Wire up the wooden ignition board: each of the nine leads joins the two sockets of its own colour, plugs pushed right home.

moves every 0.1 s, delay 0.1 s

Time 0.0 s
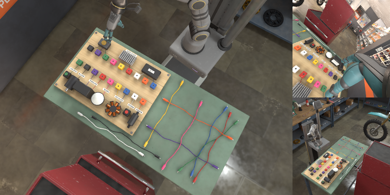C576 R468710376500600500436500423081t513490603i518589604m503590605e558682401

hold
Rm500499500
Ri498500500m500484499
Ri496500500m500463488
Ri496500500m501453468
Ri497500500m502465463
Rm501485473
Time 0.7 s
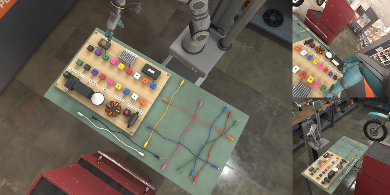C576 R468710376500600500436500423064t513490603i514589604m504545584e558682401

hold
Rm500499494
hold
R507502496499498499500t500506501i500495501
R518505490499496498500t500511501i500489501
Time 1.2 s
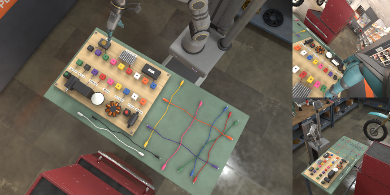C576 R468710376500600500436500423060t513490603i513588604m505536563e558682401

R533509481498492496500t500512501i500488501
R546512473497488495500t500512500i500487500
R556515468496486494500t500512500i500487500
R560516466496485493500t500512500i500488500
R562517466496485492500t500512500i500489500
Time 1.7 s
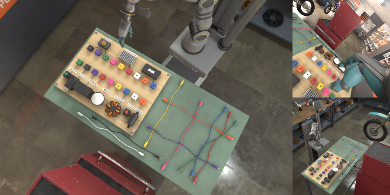C576 R483715367505600497447500415032t513508605i513568605m505536563e567680401

R562517465496484492500t500509500i500495500
R561517465497484492500t500497500i500499500
R561517465497484492500t501508498i501488497m500500498
R561517465497485492500t500502500i500498500m500501500
R561517465497485491500t500509499i500493499m500500499
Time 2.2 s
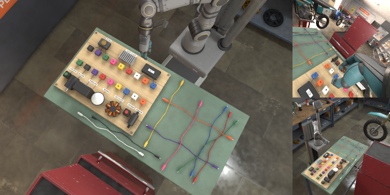C576 R507721352516598494466500406015t513518604i514556604m505536562e580679403

R561517465498485491500t501519495i502484495m500500498
R561517465499485491500t499499500i499503500m500500501
R561517464499484491500i499509502
R561517465499484492500t499489502
R561517465499485491500t500495501
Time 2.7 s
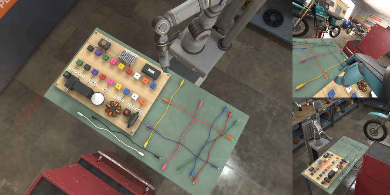C576 R532728338528596496486500401012t512522604i513557605m505536562e586680405

R561517465499485491500
R561518464500485491500
R561518464500485492500
R562517464501485492500
R562517464501485491500
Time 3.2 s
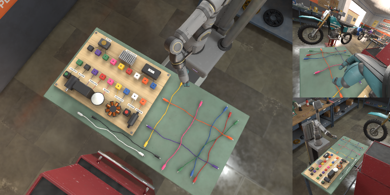C576 R556735323539592503507500400017t512519604i513560605m505537563e586680405

R562517464501485491500
R561517464501485491500
R561517464501485492500
R561517464502485492500
R562517464502485492500
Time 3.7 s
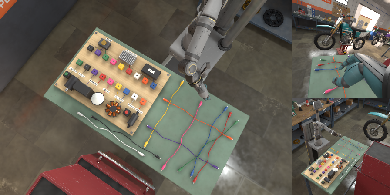C576 R581742309547587514528501404017t512519604i513560605m505537563e577679398

R562517463503485492500e466514452
R562517463503485492500
R562517463503485492500
R561518463503485492500
R561521463503485492500
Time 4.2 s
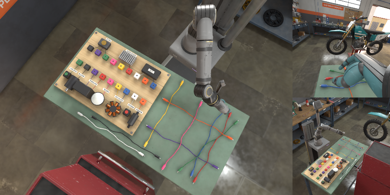C576 R606748294552581529548501412017t512519604i513560605m505537563e564685379

R557526465504486493500
R553532467504486494500
R544536473504488495500
R535538479503489495500
R523533486502492496500
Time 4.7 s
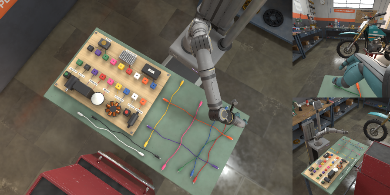C576 R627759282552574544564501423017t512519604i513560605m505537563e564702354

R514524491502494497500
R507515495
R503509497
hold
hold
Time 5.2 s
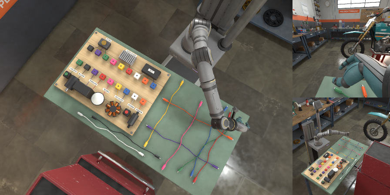C576 R633768278551571549569500428017t512519604i513560605m505537563e567714345

hold
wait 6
R499512501500502500500
R499526501500505500500
R499542501500509500500
R499549500500510499500
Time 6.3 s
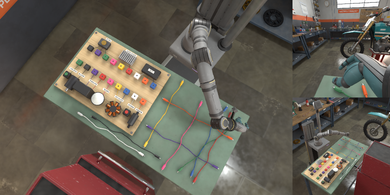C576 R633771278552571548568500427017t512519604i513560605m505537563e567715345

R498548500500508500500
R498541500
R499529500500502500500
R499519501
R499511501
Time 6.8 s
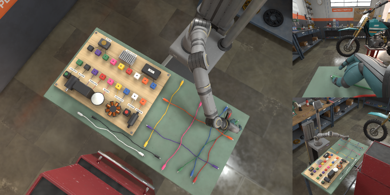C576 R633788278556571543561500421017t512519604i513560605m505537563e564721343

R499507501
hold
hold
hold
hold
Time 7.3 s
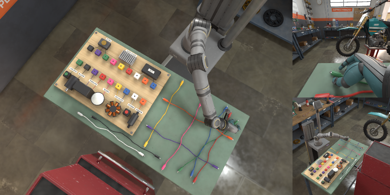C576 R633791278556571543561500420017t512519604i513560605m505537563e564723342

hold
R500502500
R500505500t500503500i499497500
R500506500t500505500i499495500
Rt500505500i500495500
Rt499505500i500494500
Rt499504500i500493500
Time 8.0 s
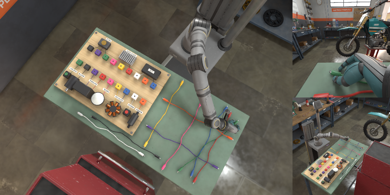C576 R633792278557571543560500420011t513523605i513557606m505537563e564724341

R499502501t499504500i500493500
Rt499505500i500492499
Rt500505500i501491499
Rt499505500i501492499
Rt499505498i501494498m500500499
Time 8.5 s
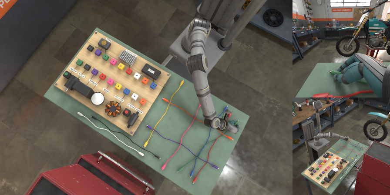C576 R633792278557571543560500420003t514527605i513550606m505537563e564724341

Rt500512496i502487495m500500498
Rt500519492i503481491m500500497
Rt501521491i504480490
Ri503480491m500500497
hold
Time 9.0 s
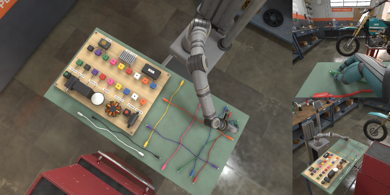C576 R633793278556570543561500420001t514528604i514547605m505537560e564724341

Rt501521492m500500497
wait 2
R500497501m500500498
R499491501
R499482501
R496471500499501501500t501516495i503486495m500500498
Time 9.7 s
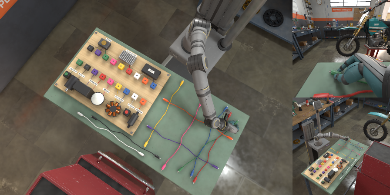C576 R633792278556571543561500420001t514528604i513547606m505537556e564723342

R491460500497502503500t500510497i502491497
R485451500496503506500m500500498
R477443499494505508500i500489496m500501498
R471438499493506510500t501511497i501488496
R466435498492506511500t502513496i502486495
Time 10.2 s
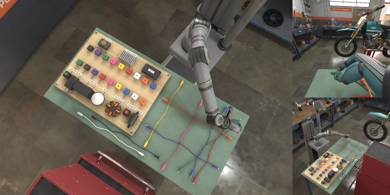C576 R629777278554575539558500419002t513529604i514549606m505537553e563712347

R464434498492506511500t502515495i503484494
R464434498493506511500t502517494i503483493
R464434498493507511500t502515495i502485494
R465433498493507512500t502517493i499483492
R464433498493507512500t505519493i497481491
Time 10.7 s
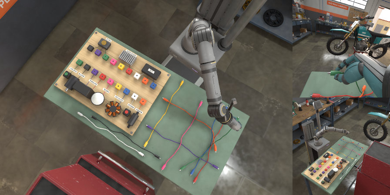C576 R615752276545586526551500414001t512529604i520547606m505538552e565696361

R465434498493506512500t506520492i499479490
R464434498494507512500t508520492
R464434498494507512500i502480491
R464434499494507512500
R463435500494506513500
